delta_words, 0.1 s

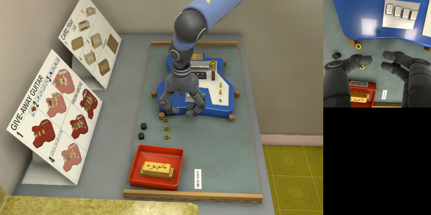R 36 841 902, 1 100 1, 100 -1 -7, 22, tips 0 -23 158, 15 22 160, -15 21 160. Base. Camera 911, -3 67 74, 100 5 0

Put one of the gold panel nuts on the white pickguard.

R right 1 down 26 tipaway 0 close 1t500500500i500500500m500500499 B500500500
